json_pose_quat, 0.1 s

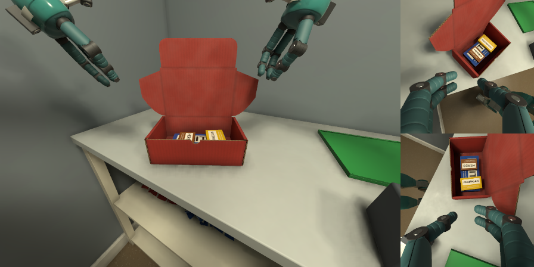R 529 -158 1045, 2 32 -95, 100 -3 2, 30, tips 0 -27 144, 12 21 145, -12 21 145. L 514 198 1038, 23 -46 -86, -74 -65 15, 36, tips 0 27 145, 12 -26 146, -12 -26 146. Base. Head 0 28. Camera 199 0 1064, 88 0 -47, 0 -100 0
{"right": {"position": [0.529, -0.158, 1.045], "rotation": [0.107, -0.708, -0.687, -0.121], "gripper": 0.030, "thumb": [0.000, -0.027, 0.144], "index": [0.012, 0.021, 0.145], "middle": [-0.012, 0.021, 0.145]}, "left": {"position": [0.514, 0.198, 1.038], "rotation": [0.172, 0.886, -0.378, 0.205], "gripper": 0.036, "thumb": [0.000, 0.027, 0.145], "index": [0.012, -0.026, 0.146], "middle": [-0.012, -0.026, 0.146]}, "base": [0.000, 0.000, 0.000], "head": [-0.001, 0.490]}

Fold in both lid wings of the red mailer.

{"right": {"position": [0.531, -0.179, 1.053], "rotation": [0.122, -0.706, -0.685, -0.136], "gripper": 0.028, "thumb": [0.000, -0.028, 0.145], "index": [0.012, 0.027, 0.146], "middle": [-0.012, 0.027, 0.146]}, "left": {"position": [0.528, 0.206, 1.049], "rotation": [0.174, 0.849, -0.455, 0.202], "gripper": 0.037, "thumb": [0.000, 0.028, 0.146], "index": [0.012, -0.027, 0.147], "middle": [-0.012, -0.026, 0.147]}, "head": [-0.002, 0.490]}
